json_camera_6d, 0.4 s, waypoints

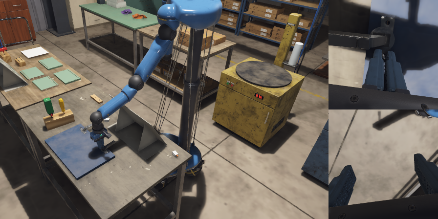R -55 -505 2485, -4 81 59, -7 58 -81, 94. L -402 229 1573, -4 81 59, -72 39 -58, 8. Base. Camera 1166, 4 -81 -59
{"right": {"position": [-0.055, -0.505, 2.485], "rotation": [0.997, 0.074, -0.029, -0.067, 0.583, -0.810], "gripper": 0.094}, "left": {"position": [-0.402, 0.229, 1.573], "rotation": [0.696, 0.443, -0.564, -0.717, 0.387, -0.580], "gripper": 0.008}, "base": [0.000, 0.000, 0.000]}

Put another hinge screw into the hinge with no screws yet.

{"right": {"position": [-0.054, -0.505, 2.485], "rotation": [0.997, 0.074, -0.029, -0.067, 0.583, -0.810], "gripper": 0.094}, "left": {"position": [-0.402, 0.235, 1.577], "rotation": [0.697, 0.443, -0.564, -0.716, 0.386, -0.581], "gripper": 0.000}, "base": [0.000, 0.000, 0.000]}
